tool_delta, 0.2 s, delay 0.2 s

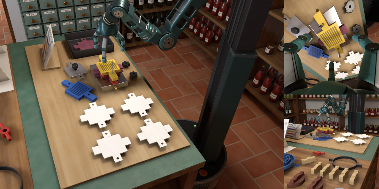R -117 688 1090, 0 100 0, 81 0 -59, 123, tips 0 -69 153, 61 35 153, -61 35 153. Base. Camera 856, 4 65 76, 100 -6 0

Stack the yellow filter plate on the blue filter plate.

R500499526500500499499t500500500i500500500m500500500 B500500500
